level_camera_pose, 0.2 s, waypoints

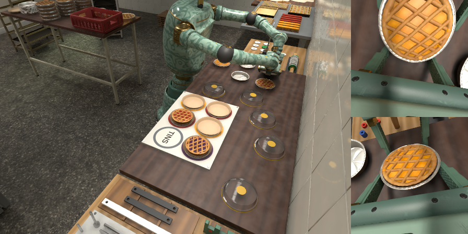R 623 750 1307, 33 70 63, 89 -1 -45, 110. L 658 774 1375, -22 87 -45, -90 0 44, 80. Base. Camera 790, 0 66 75, 100 0 0
R656687577533570563589499455110 L664694594478587455410500544080 B500500500

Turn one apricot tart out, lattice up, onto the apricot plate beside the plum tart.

R657686579533570563589499455110 L664693593478587455410500544079
